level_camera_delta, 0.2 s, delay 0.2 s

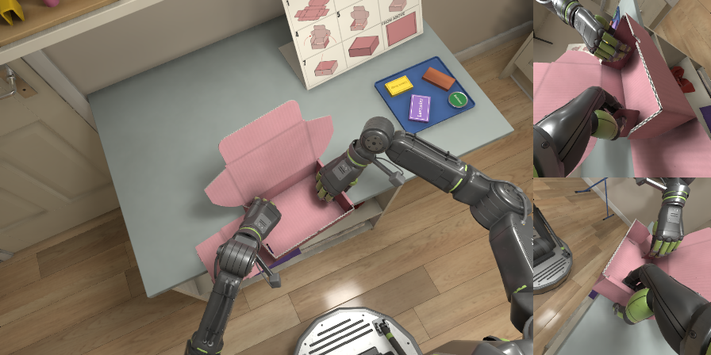R 102 976 348, 5 100 3, -85 6 -52, 27, tips 15 28 123, 18 71 125, 4 70 125, -12 69 121, -29 70 109. L -102 972 285, -27 89 36, -70 8 -71, 0, tips 15 -49 119, 19 -61 125, 4 -57 124, -12 -53 121, -28 -56 109. Base. Camera 1867, -8 92 38, 100 9 0

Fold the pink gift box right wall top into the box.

R497451499497501506513t500489501i503505500m500506501r500507500l501508500 L499516497496500501500t505475484i501523490m501509496r500503498l500500500 B500500500
